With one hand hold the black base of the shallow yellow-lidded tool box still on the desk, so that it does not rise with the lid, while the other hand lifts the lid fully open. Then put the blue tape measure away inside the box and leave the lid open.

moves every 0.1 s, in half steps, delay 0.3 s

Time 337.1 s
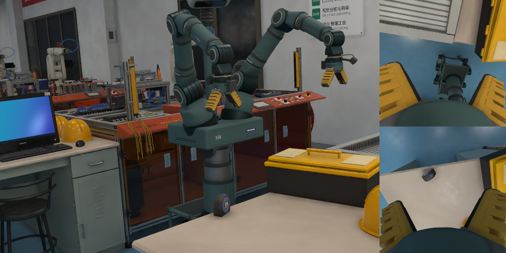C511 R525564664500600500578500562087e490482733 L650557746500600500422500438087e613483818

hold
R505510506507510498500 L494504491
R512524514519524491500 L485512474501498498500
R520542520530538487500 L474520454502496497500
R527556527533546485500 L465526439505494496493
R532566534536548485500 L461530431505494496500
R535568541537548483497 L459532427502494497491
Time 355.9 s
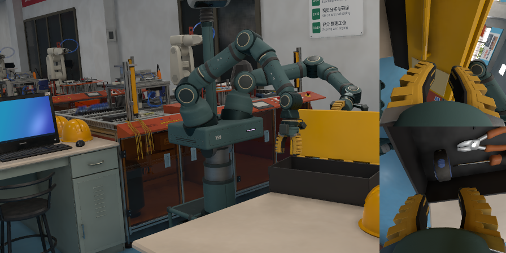C511 R585608692489598486577500437046e559503752 L647587732440533428480406474024e654541844

R473484490
hold
L500500500
hold
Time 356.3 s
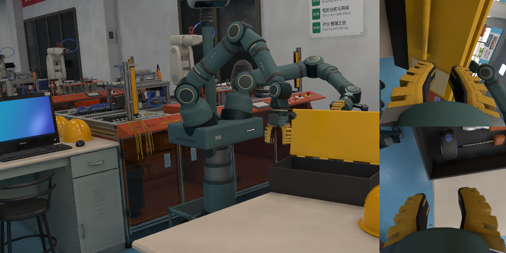C511 R576601689489598486577500437046e553497751 L647587732440533427480406474024e654541844

hold
hold
R500500500
hold
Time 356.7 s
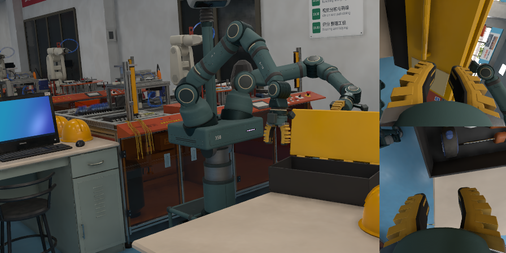C511 R575601689489598487577500437046e552496751 L647587732440533428480406474024e654541844

hold
hold
hold
hold
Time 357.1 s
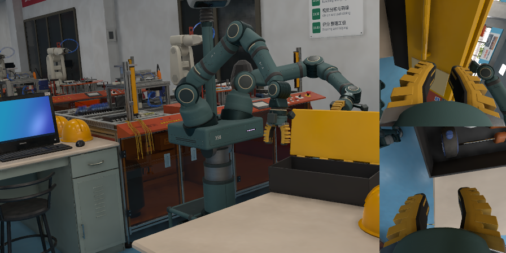C511 R575601689489598486577500437046e552496751 L647587732440533427480406474024e654541844

hold
hold
hold
hold
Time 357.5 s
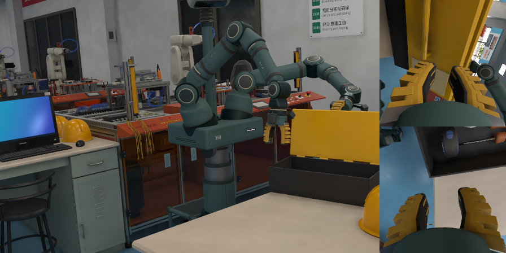C511 R575601689489598486577500437046e552496751 L647587732440533427480406474024e654541844

done
